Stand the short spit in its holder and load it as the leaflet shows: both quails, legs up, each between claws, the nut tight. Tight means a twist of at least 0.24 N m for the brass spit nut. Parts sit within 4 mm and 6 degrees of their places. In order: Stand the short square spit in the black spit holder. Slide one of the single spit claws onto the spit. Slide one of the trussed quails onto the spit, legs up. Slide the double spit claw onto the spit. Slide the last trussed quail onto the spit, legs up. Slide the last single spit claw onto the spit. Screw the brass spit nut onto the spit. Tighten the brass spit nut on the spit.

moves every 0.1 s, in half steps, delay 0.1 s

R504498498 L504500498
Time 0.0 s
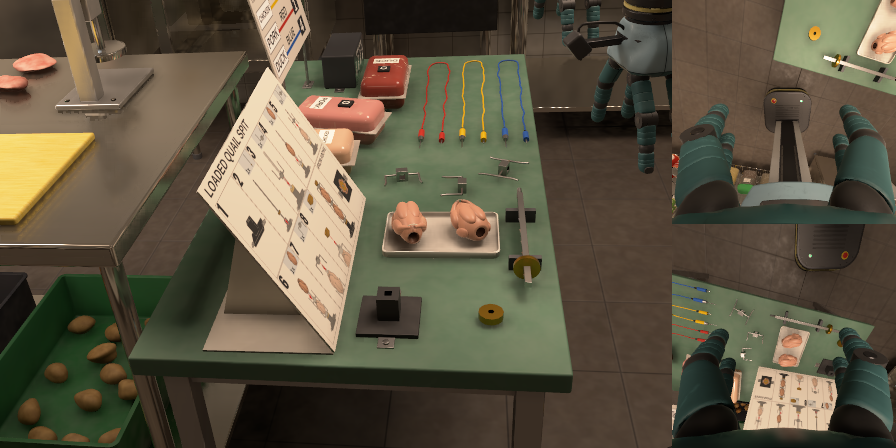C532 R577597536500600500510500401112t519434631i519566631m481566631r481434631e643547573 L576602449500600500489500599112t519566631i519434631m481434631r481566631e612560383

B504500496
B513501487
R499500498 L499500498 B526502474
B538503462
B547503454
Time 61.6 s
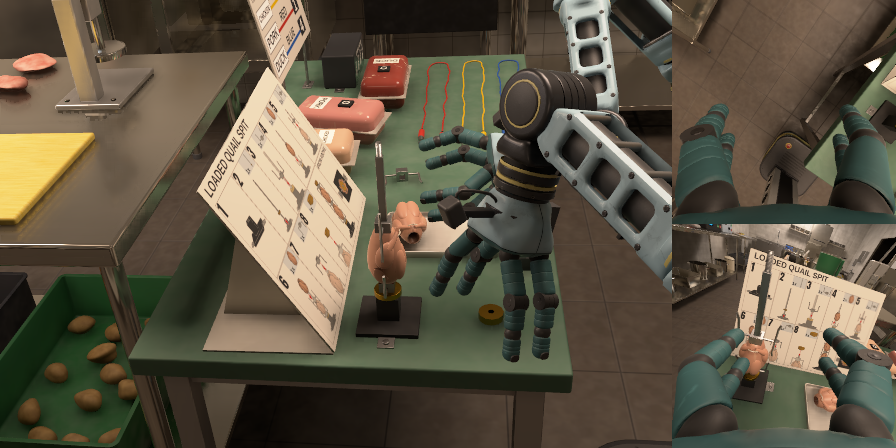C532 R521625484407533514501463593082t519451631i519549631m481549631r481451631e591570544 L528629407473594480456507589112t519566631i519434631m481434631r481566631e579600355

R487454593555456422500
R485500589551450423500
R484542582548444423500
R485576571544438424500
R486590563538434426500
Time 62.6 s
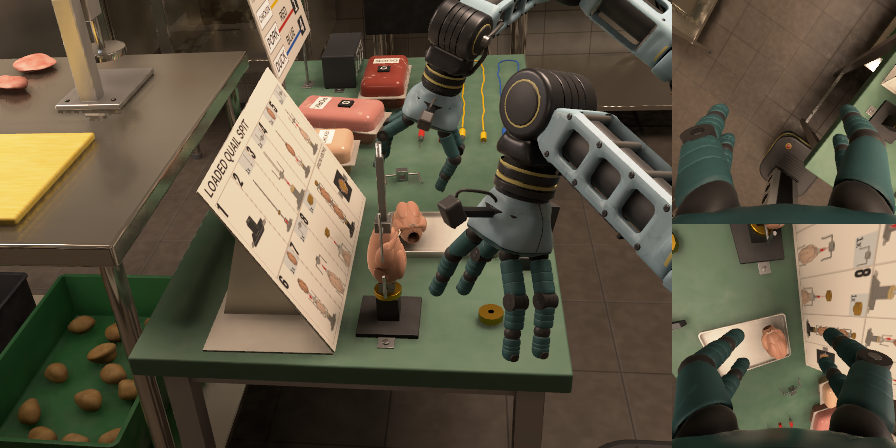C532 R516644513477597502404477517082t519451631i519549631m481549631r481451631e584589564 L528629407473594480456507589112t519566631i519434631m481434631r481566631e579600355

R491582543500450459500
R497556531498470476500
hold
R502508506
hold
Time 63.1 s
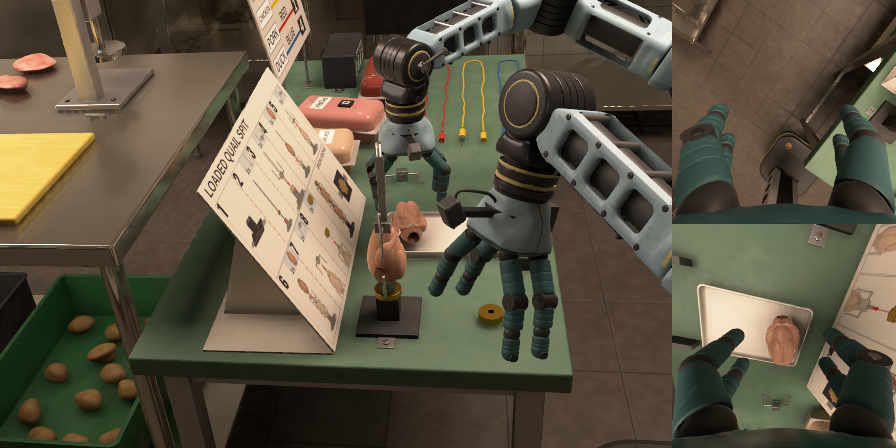C532 R515657520500600499400500491082t519451631i519549631m481549631r481451631e579596562 L528629407473594480456507589112t519566631i519434631m481434631r481566631e579600355

hold
hold
hold
R503518500i500499500
R503536500t500507500i500489500m500490500r500510500
R504554499500502500500t500503500i500497500m500497500r500503500
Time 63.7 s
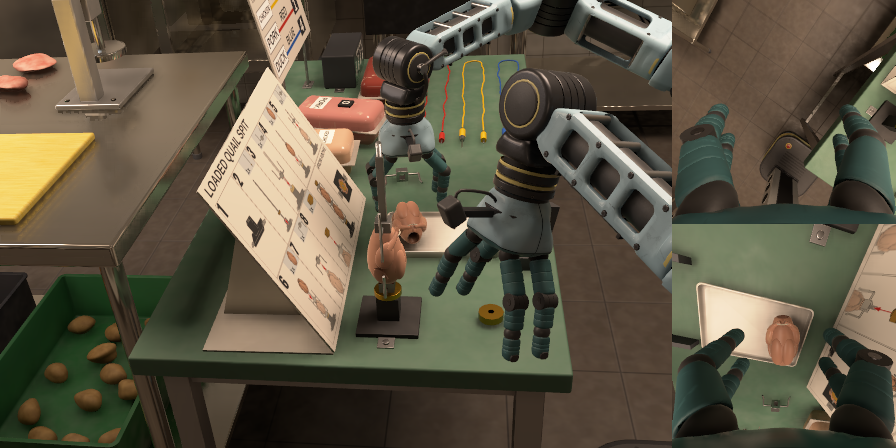C532 R515657520500600500400500490082t519451631i519549631m481549631r481451631e579596562 L528629407473594480456507589112t519566631i519434631m481434631r481566631e579600355

R503558500t500510500i500486500m500486500r500515500
R504556499t500499500i500503500m500502500r500498500
R503550500
R503540500
R503530500
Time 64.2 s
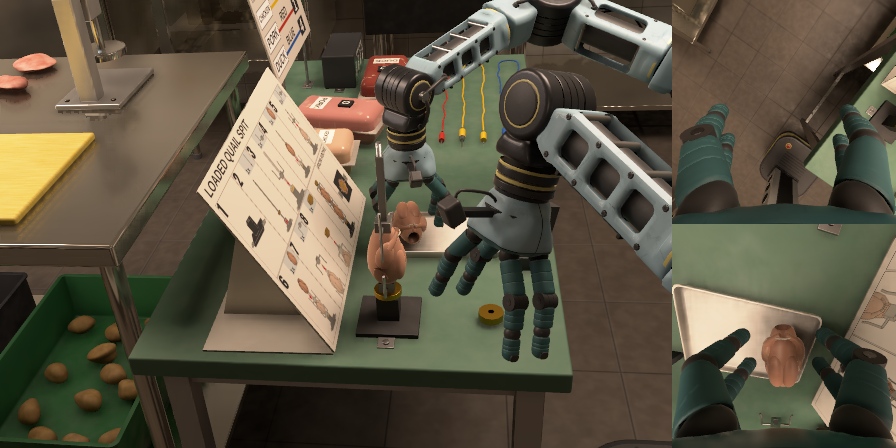C532 R515669520500600500400500491071t519456631i519543631m481543632r481457632e577601563 L528629407473594480456507589112t519566631i519434631m481434631r481566631e579600355

R503518500
R503510500
hold
hold
hold
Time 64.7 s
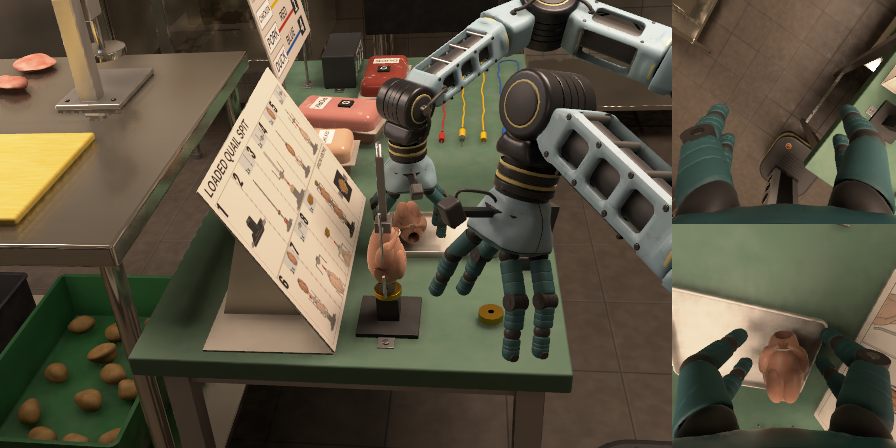C532 R516673520500600500400500491076t519454631i519546631m481545631r481454631e577603563 L528629407473594480456507589112t519566631i519434631m481434631r481566631e579600355

Rm500492500r500509500
R501498502m500485500r500515500
Rm500485500r500515500
Rm500487500r500513500
Rm500488500r500512500
Rm500487499r500513499
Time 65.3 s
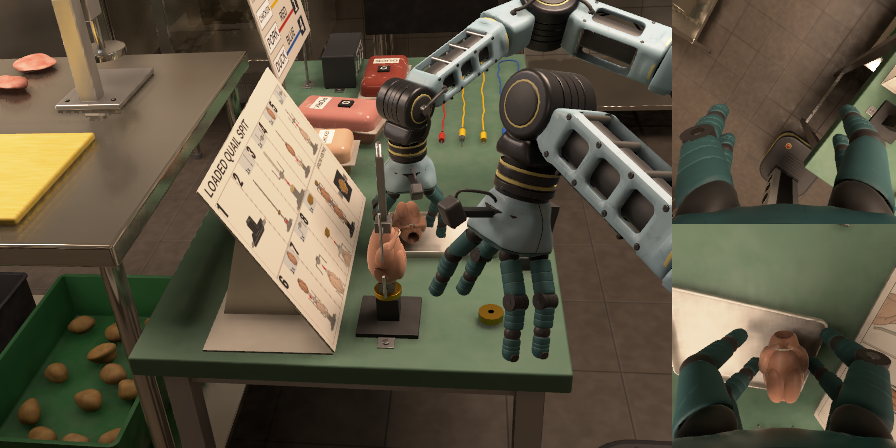C532 R515673520500600500400500491076t519454631i519546631m481533632r481467632e577603563 L528629407473594480456507589112t519566631i519434631m481434631r481566631e579600355

Rm500487498r500513498
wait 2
R503470500
R502438499500502503500e509470495
R504400489501516514500
R506380479501532527500
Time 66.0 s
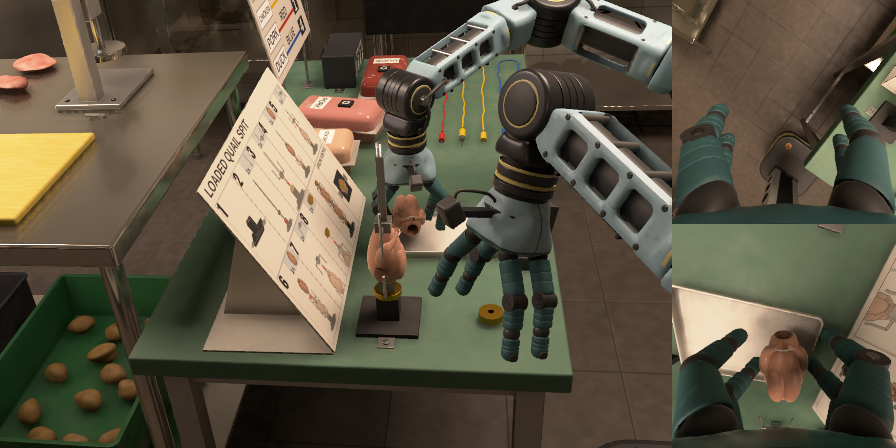C532 R515665519498600500400498493076t519454631i519546631m481531632r481468632e579599563 L528629407473594479456507589112t519566631i519434631m481434631r481566631e579600355

R510372464501550543500
R512376452497562554500
R512382439492568563500
R513386430484570567500
R514390425477568567500e543424468
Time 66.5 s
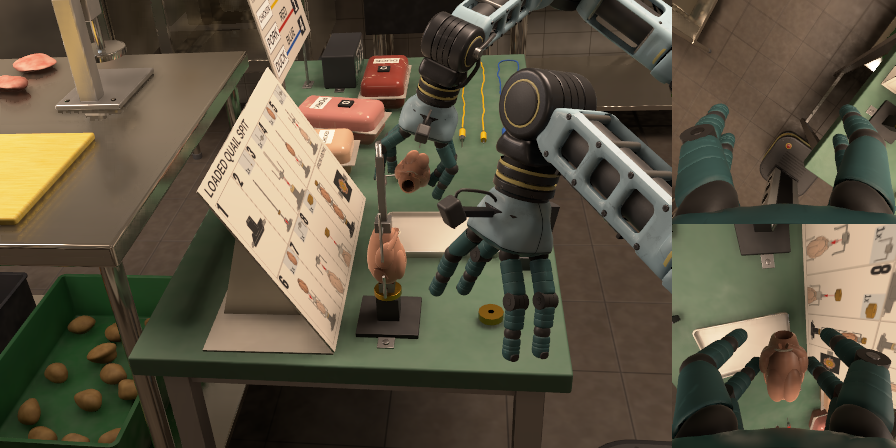C532 R516642511466594505410467529076t519454631i519546631m481531632r481468632e586587564 L528629407473594479456507589112t519566631i519434631m481434631r481566631e579600355

R514392425471566569500
R514392425466562569500
R514392425460556571500
R512392423455550572500
R511394424451546573500
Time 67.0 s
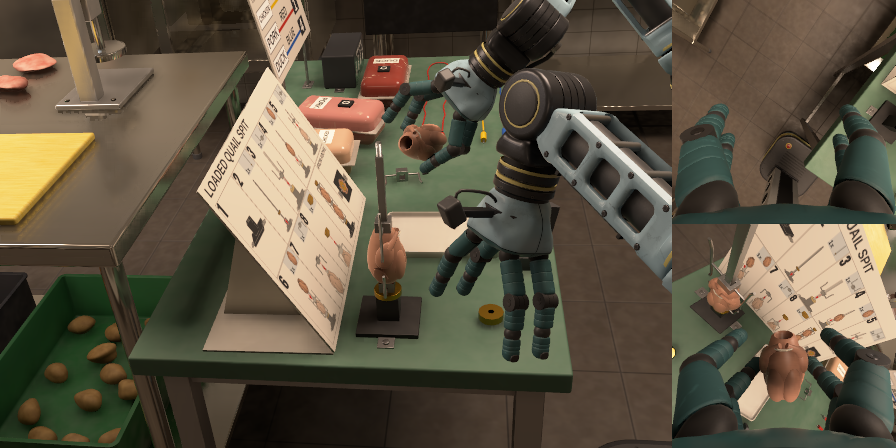C532 R517620495428569511457444571076t519454631i519546631m481531632r481468632e595572556 L528629407473594479456507589112t519566631i519434631m481434631r481566631e579600355

R511394424447540574500
R511394424444536574500
R507394425439528575500e517468422
R498400427439522575500e498484427
R472416440443514569500e469506440
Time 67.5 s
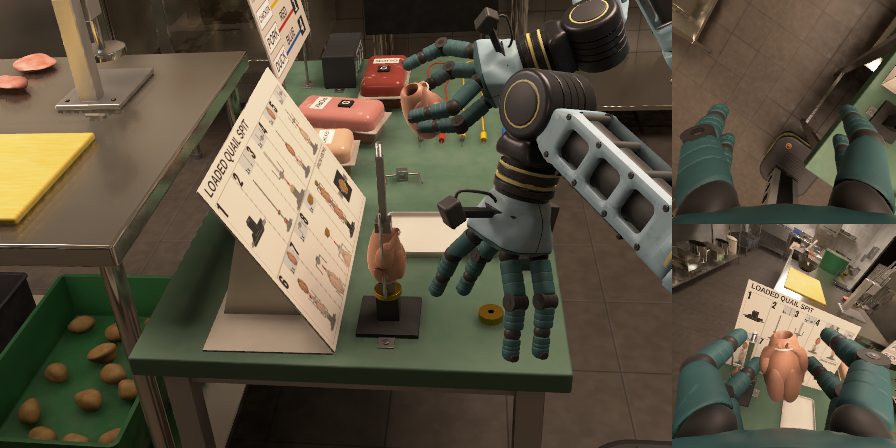C532 R518595478404525515507472596076t519454631i519546631m481531632r481468632e600562539 L528629407473594479456507589112t519566631i519434631m481434631r481566631e579600355

R448440457449508561500
R428472481464504545500
R429494498
R451504506492500512500
hold
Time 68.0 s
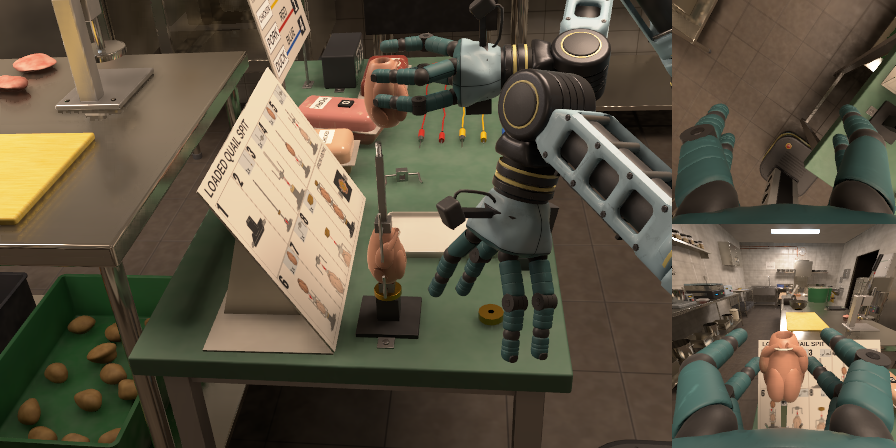C532 R506587473401500516516500599076t519454631i519546631m481531632r481468632e591567531 L528629407473594480456507589112t519566631i519434631m481434631r481566631e579600355

hold
hold
hold
R501500502
R501504502
R504510502501498502500
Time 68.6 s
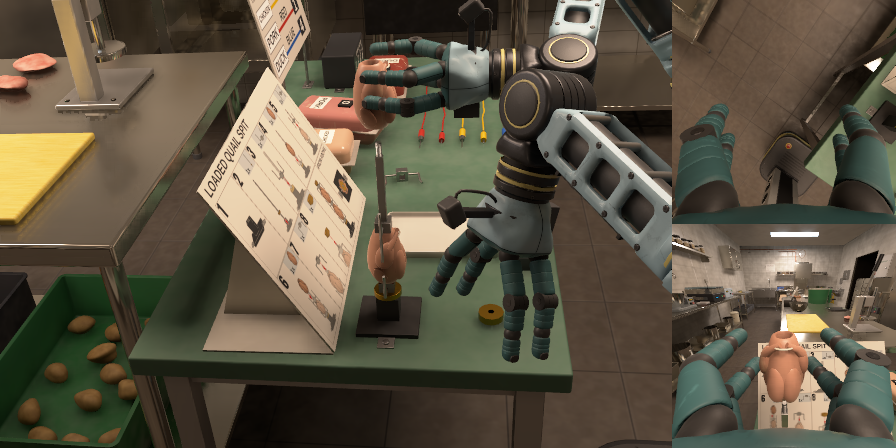C532 R505588473401500515515500599076t519454631i519546631m481531632r481468632e591567531 L528629407473594480456507589112t519566631i519434631m481434631r481566631e579600355

R505520503503498503500
R505528503
R503536503
R503538500
R501540502
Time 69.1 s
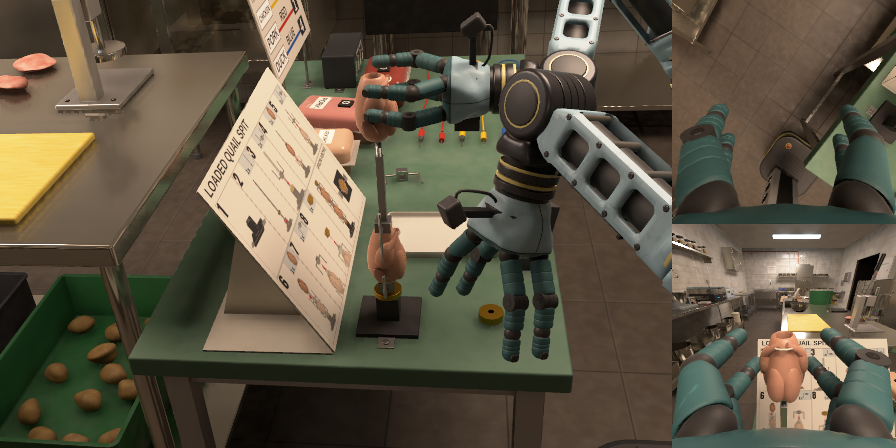C532 R505594473401498514514499599076t519454631i519546631m481531632r481468632e589569531 L528629407473594480456507589112t519566631i519434631m481434631r481566631e579600355

R504538502
R504540502
R504540502
R501542502
R501550502
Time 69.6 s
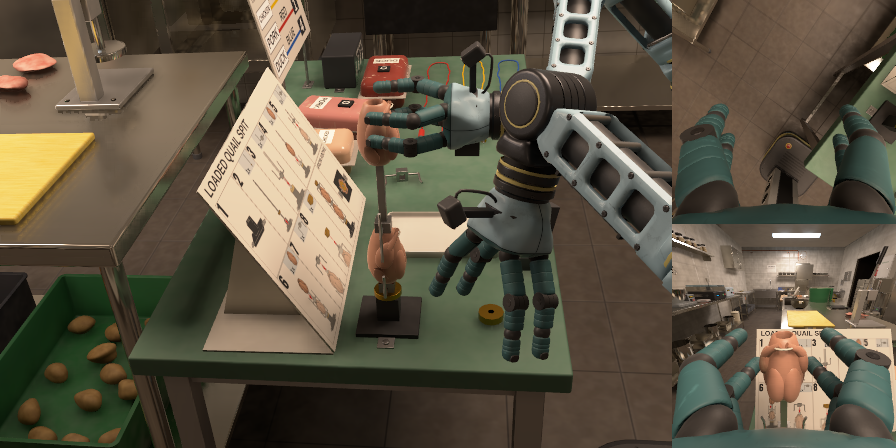C532 R505601473401498514515499599076t519454631i519546631m481531632r481468632e587570530 L528629407473594480456507589112t519566631i519434631m481434631r481566631e579600355

R501562502
R504576502e476524476
R504578502
R503566500
R503552500
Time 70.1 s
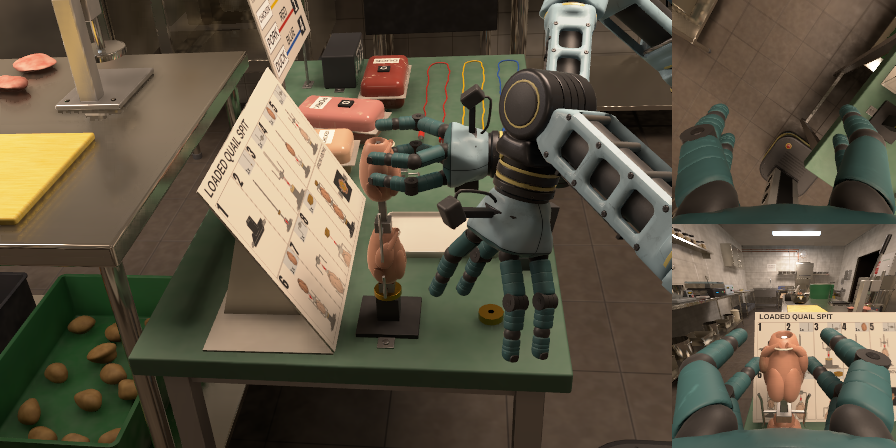C532 R505615473401498515515499599076t519454631i519546631m481531632r481468632e582574526 L528629407473594480456507589112t519566631i519434631m481434631r481566631e579600355

R501542502
R503532503
hold
hold
R504502502
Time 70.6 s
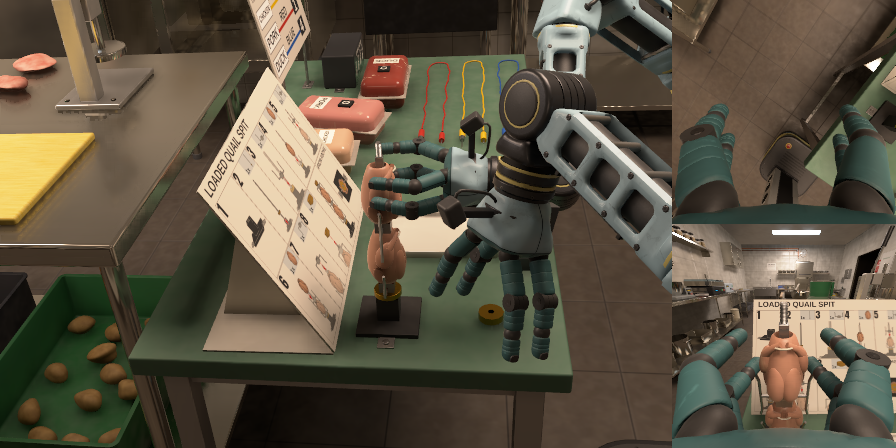C532 R505623473401498515515499599076t519454631i519546631m481531632r481468632e579578523 L528629407473594480456507589112t519566631i519434631m481434631r481566631e579600355

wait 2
Rm500491498r500509498
Rm500497500r500503500
Rt500499500i500501500m500501500r500499500
Rt500496500i500504500m500503500r500497500
Rt500495500i500505500m500505500r500496500
Rt500499500i500501500
Rt500503500i500497500m500507500r500493500
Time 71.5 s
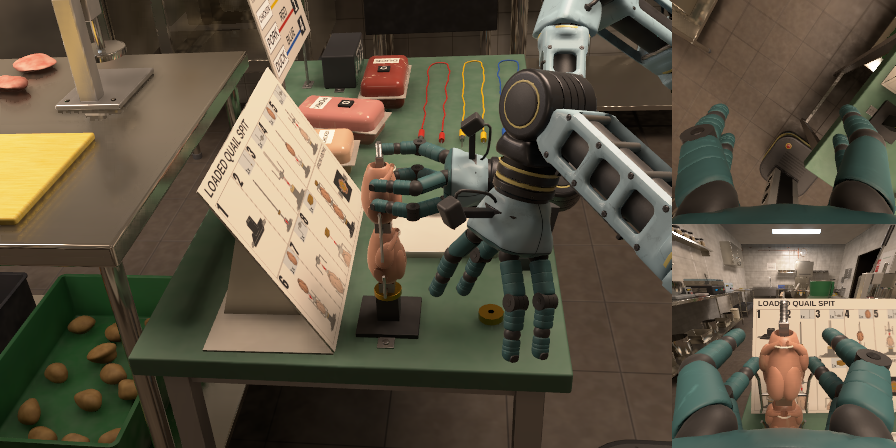C532 R505623473401498515515499599083t519450631i519549631m481535632r481464632e579578523 L528629407473594480456507589112t519566631i519434631m481434631r481566631e579600355

Rm500511499r500489499
Rm500509499
R506498501t500498500i500502500m500509499r500491499
R532498498
R560498498499500498500
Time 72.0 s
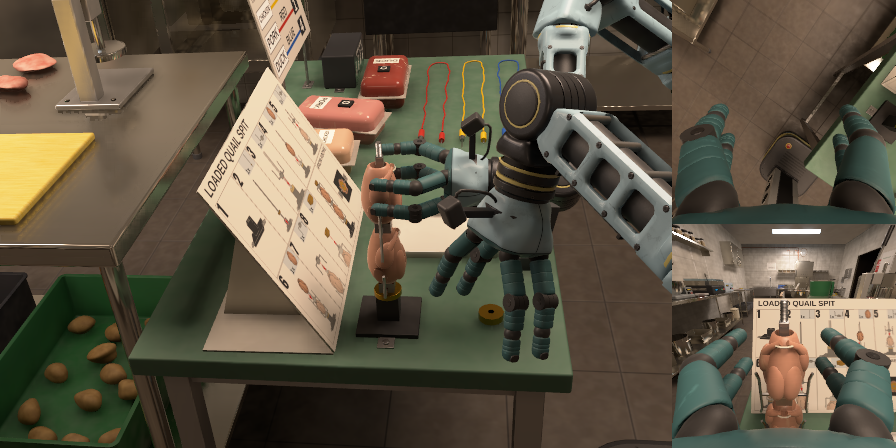C532 R505623473401498515515499599079t519453631i519547631m481547632r481453631e579578523 L528629407473594480456507589112t519566631i519434631m481434631r481566631e579600355

R589504518495500491500
R598510545491500479500
R575522581482502458500
R542530610472506440500e538492652
R513536628464510426500e548514677
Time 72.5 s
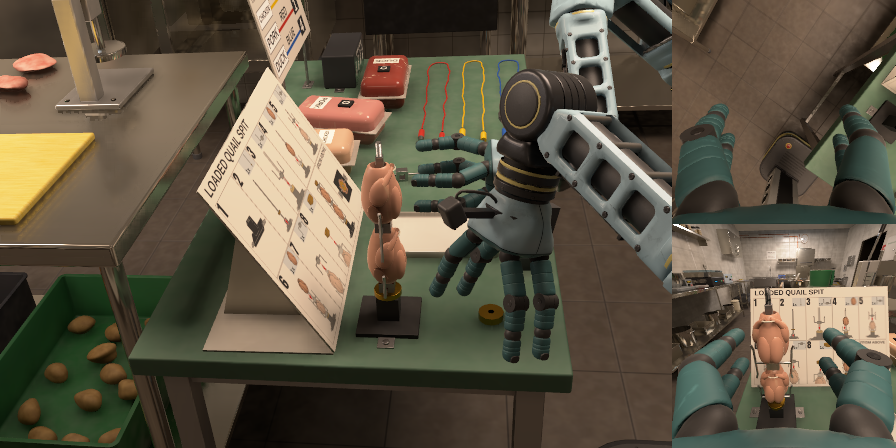C532 R521626480402513514514503599081t519451631i519549631m481549631r481451631e584574538 L528629407473594480456507589112t519566631i519434631m481434631r481566631e579600355

R500540636457514421500e558534680
R493542642453518422500e562554666
R490544644450524425500e562564643
R488546648449532428500e553568614
R487548649452538431500e542566587
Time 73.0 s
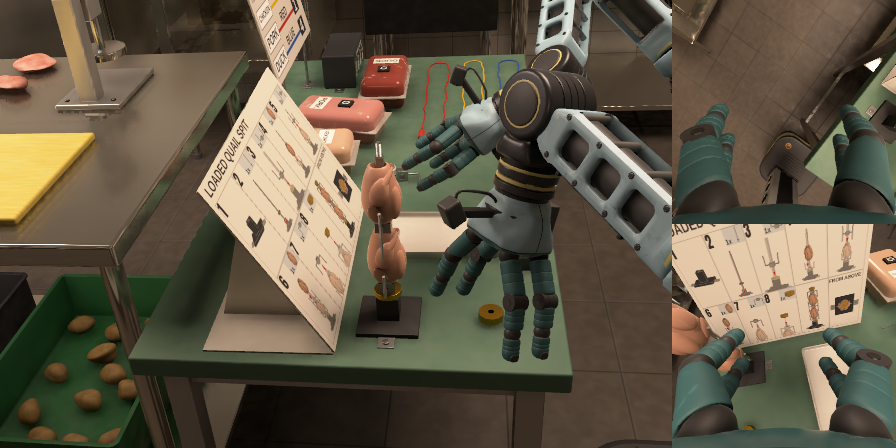C532 R520635506422561512529519594081t519451631i519549631m481549631r481451631e593581566 L528629407473594480456507589112t519566631i519434631m481434631r481566631e579600355

R485550651456546436500e529560564
R485550651459552440500e515552544
R487550649463560445500e504544527
R488552651467566450500e491538515
R488552651472572453500e484532505
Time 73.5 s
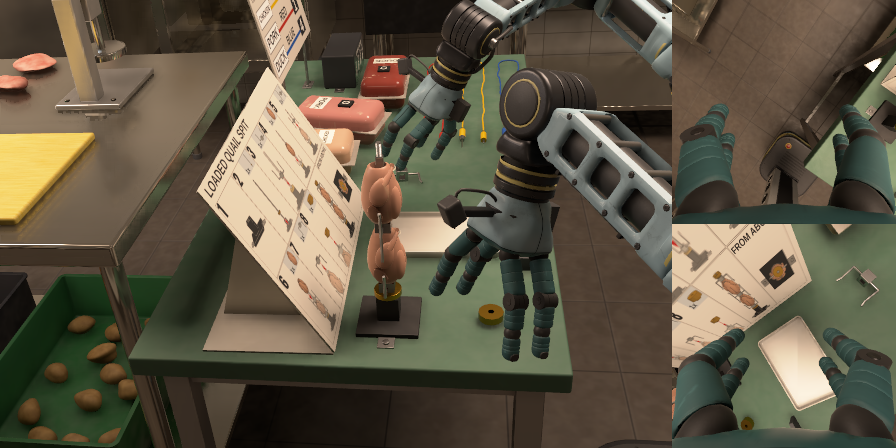C532 R518647540465593505571523566082t519451631i519549631m481549631r481451631e600595581 L528629407473594480456507589112t519566631i519434631m481434631r481566631e579600355

R488552651476576458500e475528497
R489550645483580463500
R488548638488578469500
R490542621494566477500
R494534600499548483500
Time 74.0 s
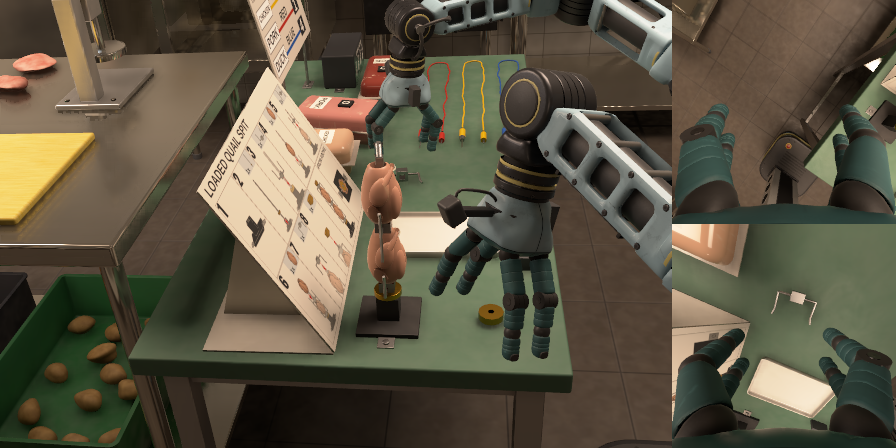C532 R515658570494600499598506517082t519451631i519549631m481549631r481451631e594601580 L528629407473594479456507589112t519566631i519434631m481434631r481566631e579600355

R496522565502528490500
hold
R500502510
hold
hold
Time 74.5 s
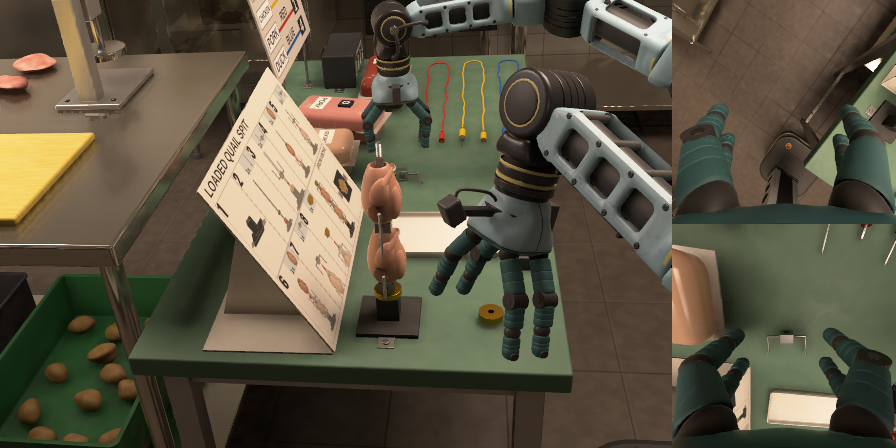C532 R515662580500600499600500500082t519451631i519549631m481549631r481451631e591603579 L528629408473594479456507589112t519566631i519434631m481434631r481566631e579600355

R502498499501500502500
hold
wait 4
R500498497
hold
hold
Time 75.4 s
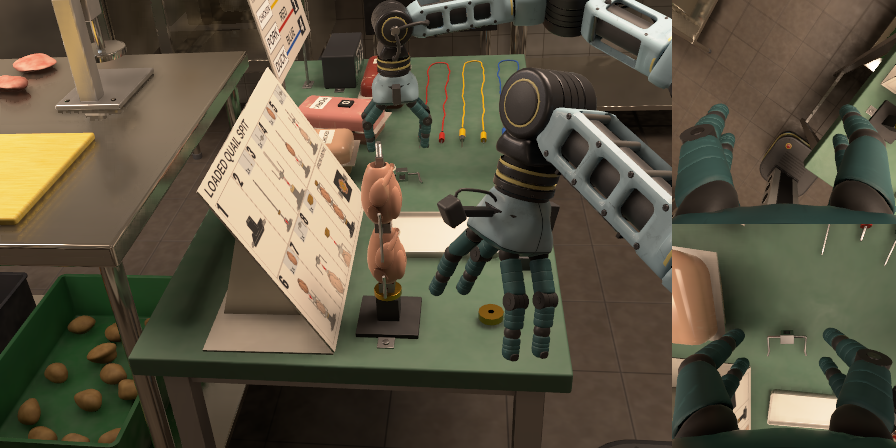C532 R514662580500600500600500500082t519451631i519549631m481549631r481451631e591603579 L528629407473594479456507589112t519566631i519434631m481434631r481566631e579600355

hold
hold
R506518501
R507536499
R510552500
R508556501
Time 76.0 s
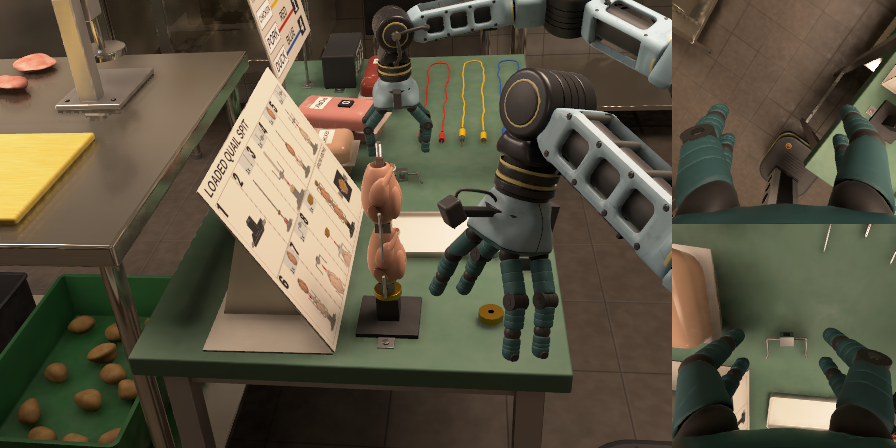C532 R515666580500600500600500500082t519451631i519549631m481549631r481451631e591605580 L528629407473594479456507589112t519566631i519434631m481434631r481566631e579600355

R507554499
R506550501
R503542500
R502532499
R502518499
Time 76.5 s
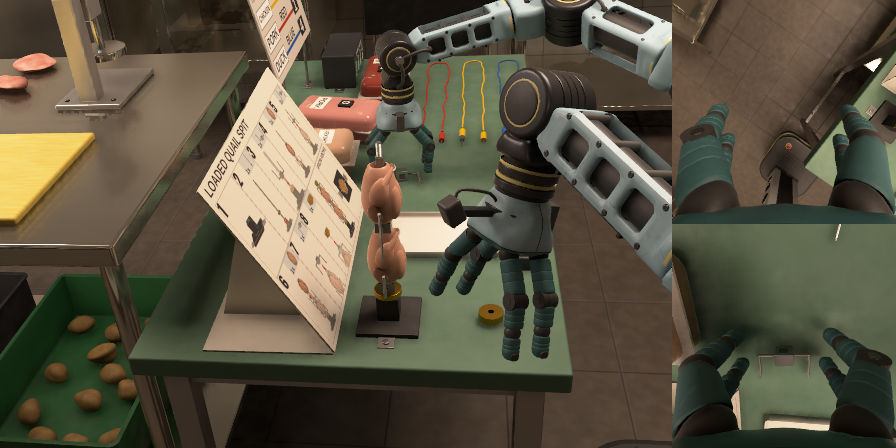C532 R516676580500600500600500500082t519451631i519549631m481549631r481451631e591608581 L528629407473594479456507589112t519566631i519434631m481434631r481566631e579600355

hold
hold
hold
Rm500495500r500505500
Rm500493501r500507501
Rm500493501r500507501
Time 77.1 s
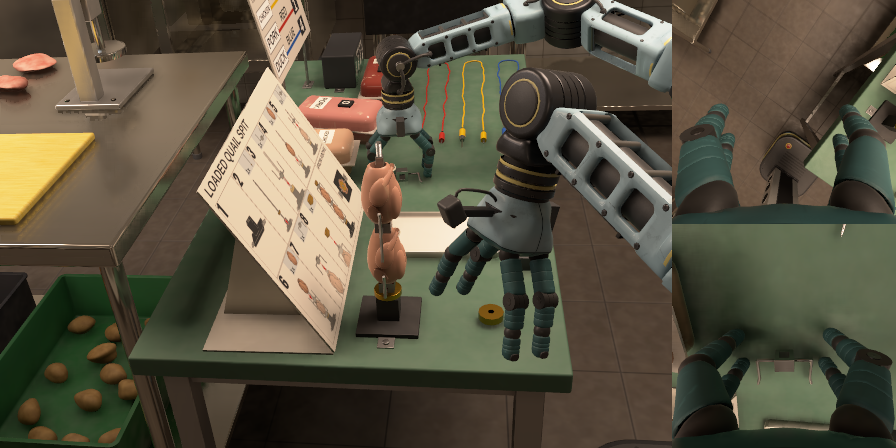C532 R516678580500600500600500500082t519451631i519549631m481547631r481453631e591609581 L528629407473594479456507589112t519566631i519434631m481434631r481566631e579600355

Rm500493500r500507500
Rm500493500r500507500
hold
Rm500493500r500507500
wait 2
R502468496
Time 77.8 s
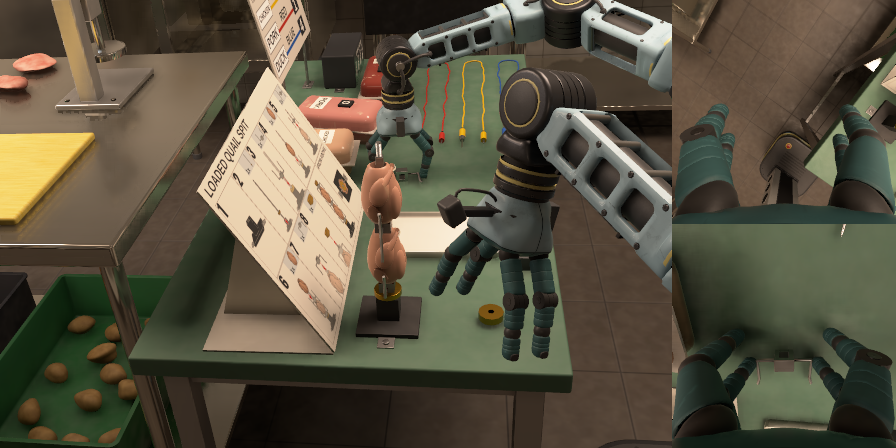C532 R516678580500600500600500500082t519451631i519549631m481540632r481460632e591609581 L528629407473594479456507589112t519566631i519434631m481434631r481566631e579600355

R504436489500496503500
R505402462503486516500e532456510
R507388433508472529500
R511390399513462541500
R510396376516454549500
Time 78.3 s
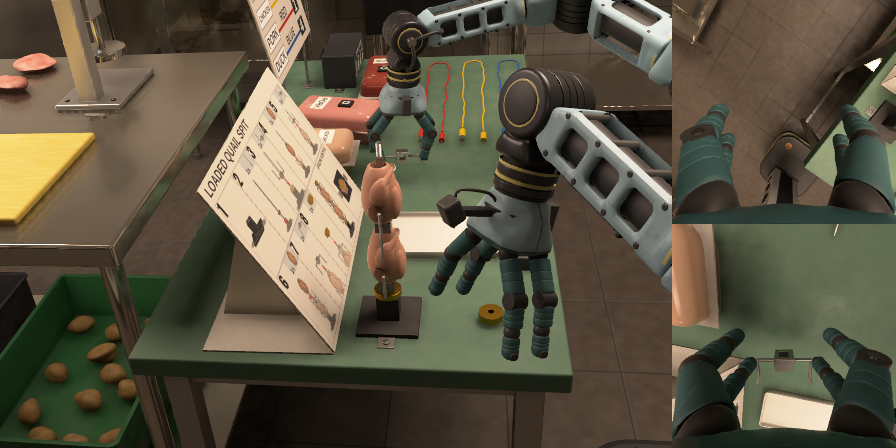C532 R516663574490599502599510510082t519451631i519549631m481540632r481460632e596603582 L528629408473594479456507589112t519566631i519434631m481434631r481566631e579600355

R510404363519452552500
R511408358524450552500
R511410355527452553500e519462492
R511412355531454552500e506452479
R511412355534456552500
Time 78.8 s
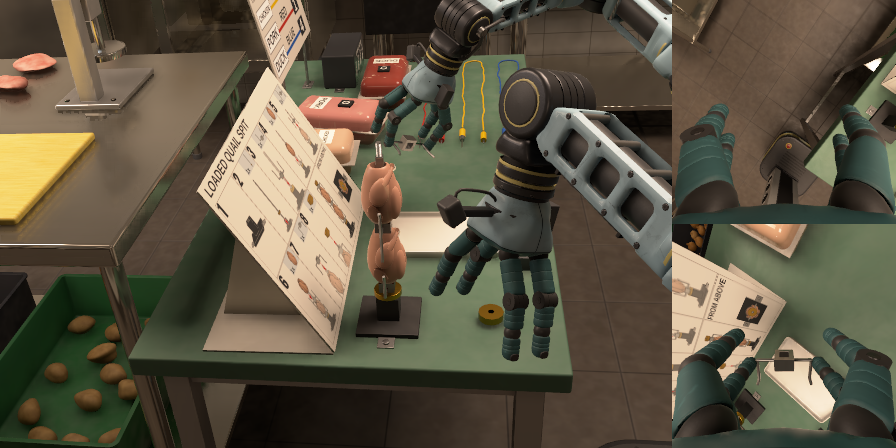C532 R517643546453588508581539545082t519451631i519549631m481540632r481460632e606596585 L528629408473594479456507589112t519566631i519434631m481434631r481566631e579600355

R511412355539458551500
R510414356542460549500
R511414358545464549500
R511414358547466549500e464424411
R511414358550470549500e466422394
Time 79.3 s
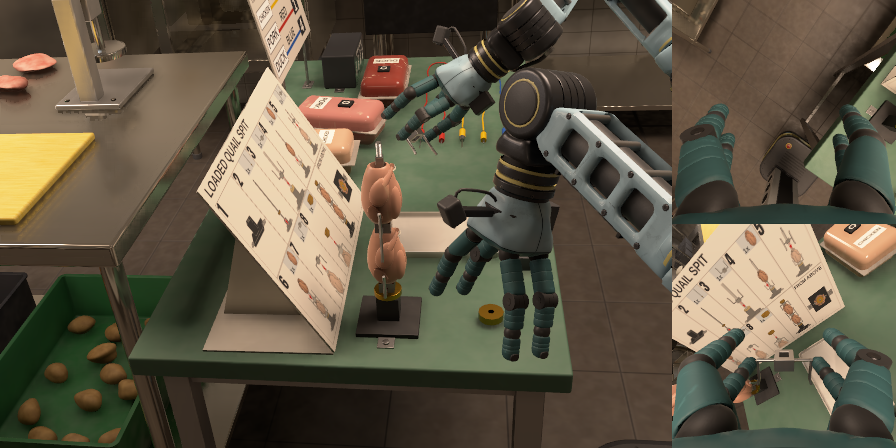C532 R518623514420559514545543579082t519451631i519549631m481540632r481460632e600581572 L528629407473594479456507589112t519566631i519434631m481434631r481566631e579600355

R508414357552474548500e470422377
R508414357553478550500e474430366
R507414358555482548500e481440356
R500418364556484550500e486454352
R474434382552488545500e482474360
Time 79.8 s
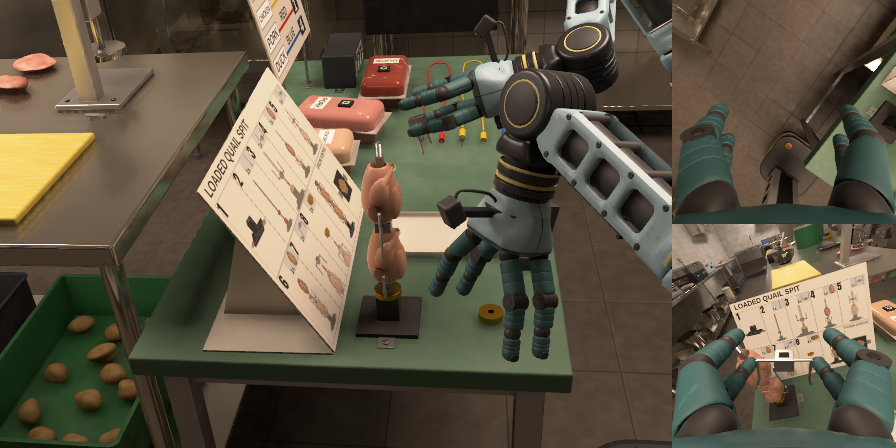C532 R518604485404522516520519596082t519451631i519549631m481540632r481460632e595566544 L528629407473594479456507589112t519566631i519434631m481434631r481566631e579600355

R447454406547492539500
R426480447533496528500
R425498481518498516500
R447506501
R473504509
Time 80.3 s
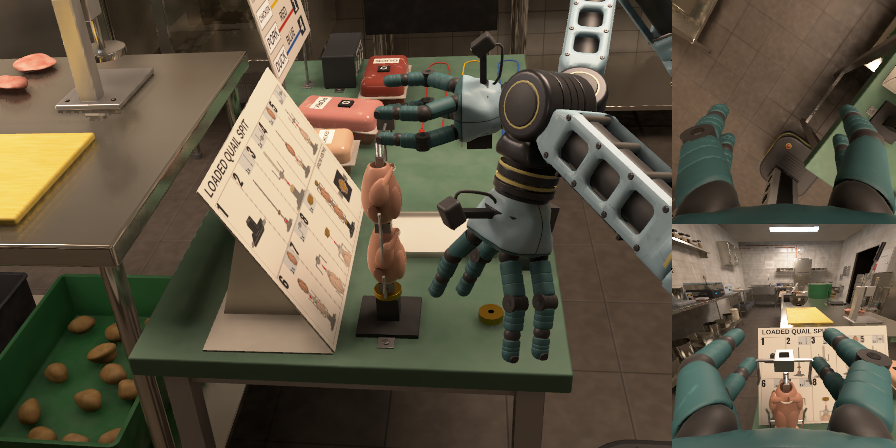C532 R507599472401501516516500599082t519451631i519549631m481540632r481460632e591567527 L528629407473594480456507589112t519566631i519434631m481434631r481566631e579600355

hold
hold
hold
hold
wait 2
R502498506
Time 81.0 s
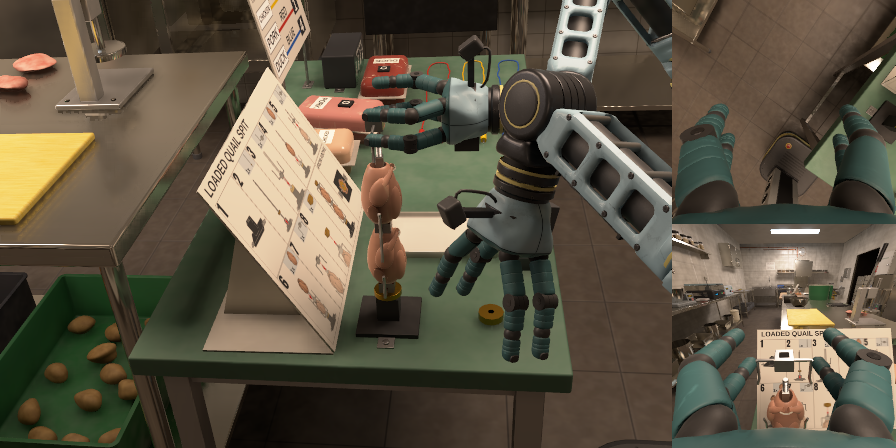C532 R505599473401500515515500599082t519451631i519549631m481540632r481460632e590568527 L528629407473594480456507589112t519566631i519434631m481434631r481566631e579600355

hold
hold
hold
hold
R504504502500498500500
R507508502500496500500
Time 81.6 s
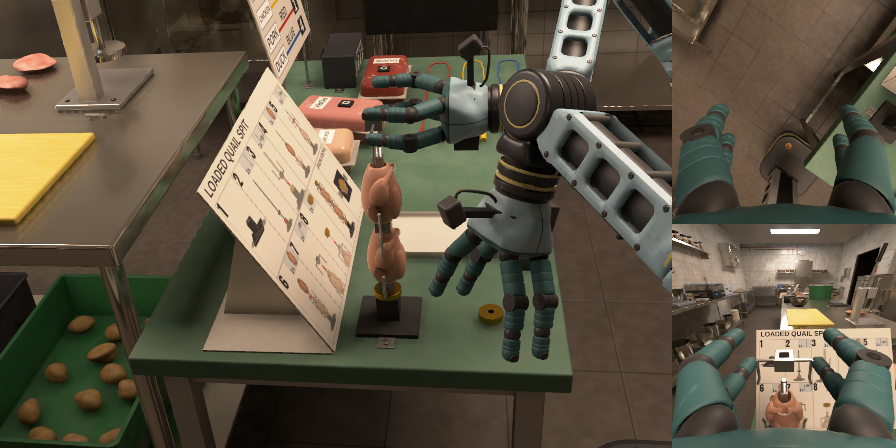C532 R505599473401500515515500599082t519451631i519549631m481540632r481460632e590568528 L528629407473594480456507589112t519566631i519434631m481434631r481566631e579600355

R507512502500494500500
R507514502
R504524502500496500500
R504532502
R503538500
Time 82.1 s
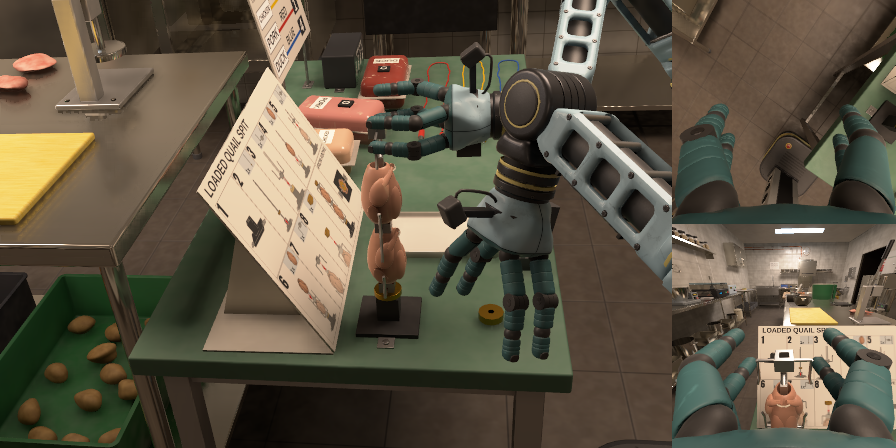C532 R505602473401500512512500599082t519451631i519549631m481540632r481460632e589568529 L528629407473594480456507589112t519566631i519434631m481434631r481566631e579600355

R503540500
R501540502
R503538503
R503528503
R503514500
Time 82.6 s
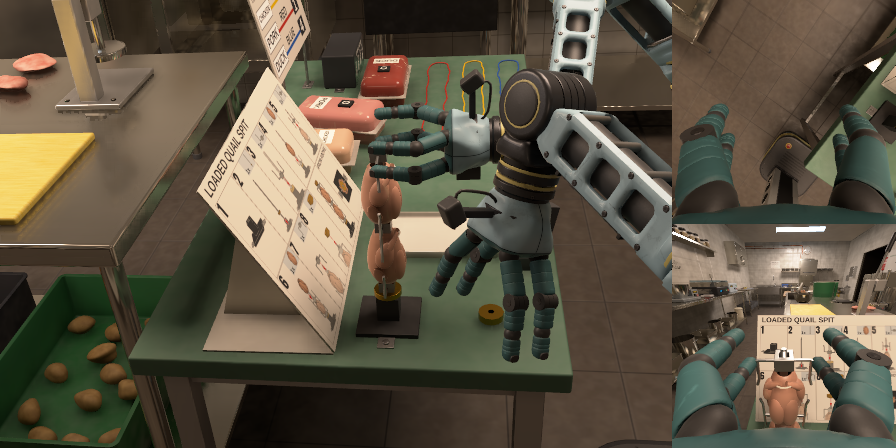C532 R505611473401500512512500599082t519451631i519549631m481540632r481460632e586571527 L528629407473594480456507589112t519566631i519434631m481434631r481566631e579600355

hold
hold
hold
Rm500497500r500503500
Rm500499500r500499500
Rt500498500i500502500m500502500r500498500
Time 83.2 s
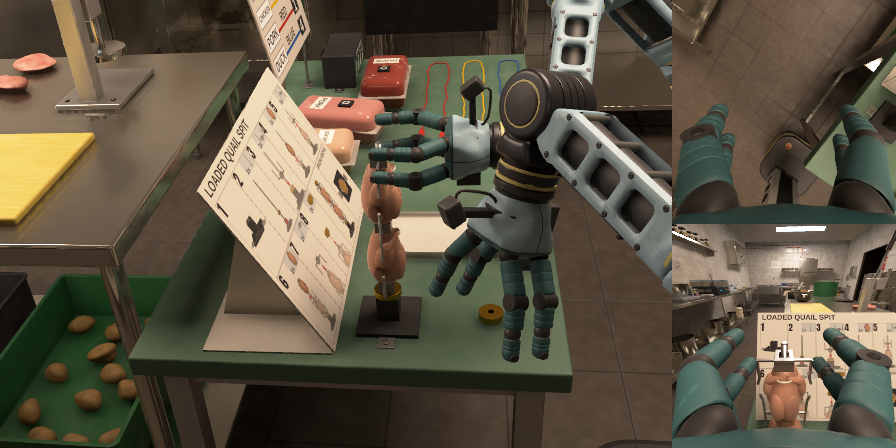C532 R505612473401500512512500599082t519451631i519549631m481541632r481460632e585571526 L528629407473594480456507589112t519566631i519434631m481434631r481566631e579600355

Rt500501500i500499500
Rt500501500i500499500
Rt500501500i500499500
Rm500505500r500494500
Rm500506500
R521498501m500506499r500494499e509494495
